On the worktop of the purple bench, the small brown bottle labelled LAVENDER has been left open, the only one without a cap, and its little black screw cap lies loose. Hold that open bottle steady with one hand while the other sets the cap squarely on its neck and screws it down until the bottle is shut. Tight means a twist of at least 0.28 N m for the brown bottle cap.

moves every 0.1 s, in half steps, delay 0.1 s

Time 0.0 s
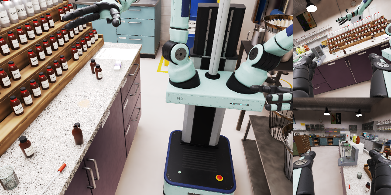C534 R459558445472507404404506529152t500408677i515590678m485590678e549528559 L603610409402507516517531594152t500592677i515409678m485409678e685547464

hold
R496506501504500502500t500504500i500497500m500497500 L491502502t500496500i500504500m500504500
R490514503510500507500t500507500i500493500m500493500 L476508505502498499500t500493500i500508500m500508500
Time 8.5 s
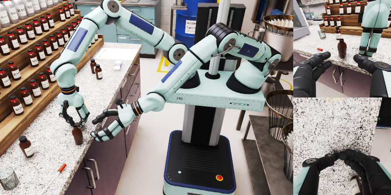C534 R422677456500600500598500481015t500480676i515518678m485517678e463567524 L449668433409537481479500598063t500544677i515458678m485458678e577586467

R502434493500490500500 L447518490496500518500t500498500i500502500m500502500
R503428488500486500500 L450518488498500514500t500495499i500504499m500504499
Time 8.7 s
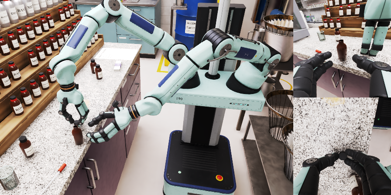C534 R422673455499600500598500482015t500480676i515518678m485517678e464566524 L445669432408533481480500598058t500541677i515461678m485461678e575590467

R505430484500482497500 L457516490499500508500t500499500i500501500m500501500
R509432478502480499500e511490494 L465512491t500496499i500503499m500503499
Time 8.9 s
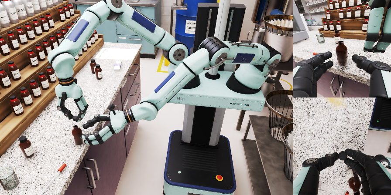C534 R422665454499600500599501487015t500480676i515518678m485517678e467563524 L440671431406528481480500598056t500540677i515462678m485462678e572598466

R511434469500478500500 L472508494t500499500i500501500m500501500
R514442462500478500500 L481504495t500496500i500504500m500504500
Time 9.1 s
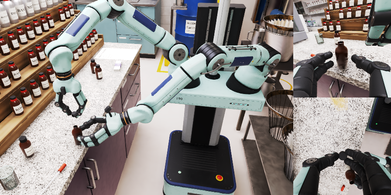C534 R423658452500600500600500495015t500480676i515518678m485517678e468562524 L436672430406527481480500598053t500538676i515463678m485463678e571603466

R516448455500476500500 L489502496t500496501i500504501m500504501
R518458448502476499500 L496504498i500504500m500504500
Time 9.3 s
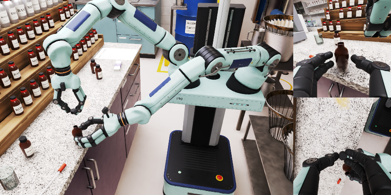C534 R424651448500600500600500503015t500480676i515518678m485517678e469561522 L433673430405526481480500598050t500537676i515464678m485464678e570606467

R519468443502476499500 Lt500496500i500505500m500505500
R520482437500476500500 L500498500498500501500t500495500i500505500m500505500
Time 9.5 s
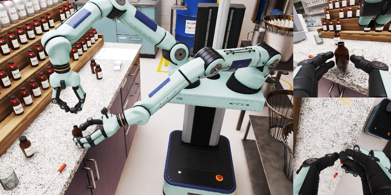C534 R426646443500600500599500512015t500480676i515518678m485517678e470561518 L433673429406526481480500598045t500534677i515467678m485467678e570607467

R521490436498476501500 Lt500495500i500505500m500505500
R520498447500480500500 Lt500495500i500505500m500505500
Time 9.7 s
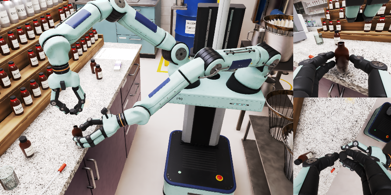C534 R428644436500600500598500521015t500480676i515518678m485517678e469563513 L433673429405526480480500598040t500532677i515470678m485470678e570607467

R514502462500486500500 L500500500t500500499i500505500m500501500
R507502480 Lt500497499i500502500m500502500
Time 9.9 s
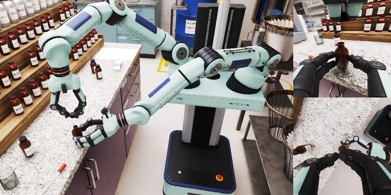C534 R430644430500600500596500529015t500480676i515518678m485517678e469565509 L433673429405526480480500598036t500530677i515471678m485471678e570607467

R502500493498498501500 Lt500493498i500504499m500504499
Lt500488497i500506498m500507498
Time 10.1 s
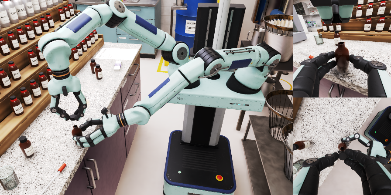C534 R431644427500600500595500532015t500480676i515518678m485517678e469567507 L433673429405526480480500598036t500531677i515473678m485471678e569607467

hold
Lt500489497i500508498m500508498
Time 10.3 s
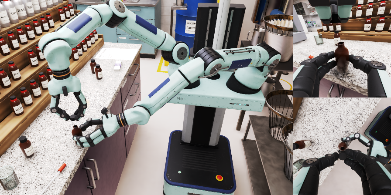C534 R431644427500600500595500532015t500480676i515518678m485517678e469566507 L433673429405526480480500598035t500529676i515472678m485472678e569607467

hold
hold
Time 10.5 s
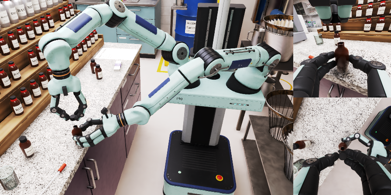C534 R430644427500600500595500532015t500480676i515518678m485517678e469566507 L433673429405526480480500598034t500529676i515472678m485472678e569607467

R499510506
R497522510
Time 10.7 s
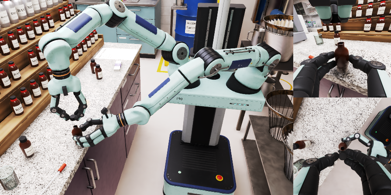C534 R431644427500600500595500532015t500480676i515518678m485517678e469566507 L433673429405526480480500598034t500529676i515472678m485472678e569607467

R496530508
R498532504
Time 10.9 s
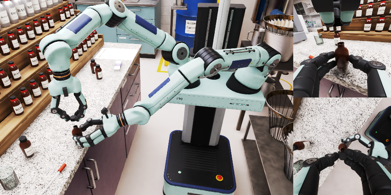C534 R430646428500600500595500532015t500480676i515518678m485517678e469567508 L433673429405526480480500598034t500529676i515472678m485472678e569607467

R500532503
R500526503
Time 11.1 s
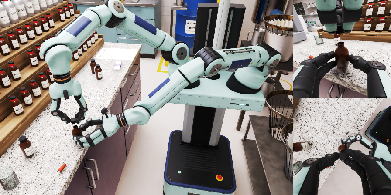C534 R430650428500600500595500532015t500480676i515518678m485517678e468567508 L433673429405526480480500598034t500529676i515472678m485472678e569607467

R498518501
R500514500e491510502
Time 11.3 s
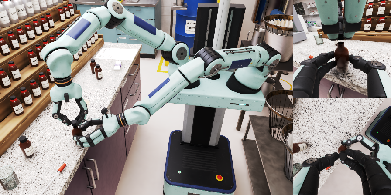C534 R430653429500600500595500532015t500480676i515518678m485517678e467569508 L433673429405526480480500598034t500529676i515472678m485472678e569607467

R502512499
R501512502
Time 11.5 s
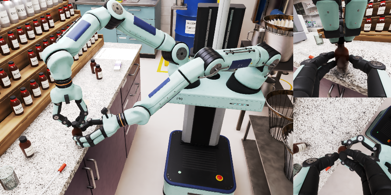C534 R430654429500600500595500532015t500480676i515518678m485517678e467569508 L433673429405526480480500598034t500529676i515472678m485472678e569607467

R501510502
R500510500
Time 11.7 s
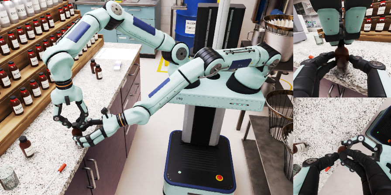C534 R430656429500600500595500532015t500480676i515518678m485517678e466570509 L433673429405526480480500598034t500529676i515472678m485472678e569607467

R500510500
R500508500
